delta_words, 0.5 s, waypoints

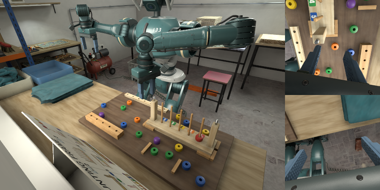R -330 248 968, 0 100 0, -79 0 61, 110. L 9 336 556, 1 100 -1, -79 0 -61, 46. Base. Camera 530, -1 52 85, 100 3 0

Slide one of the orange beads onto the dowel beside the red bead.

R right 0 L left 48 down 111 away 26 tipaway 0 B500500500
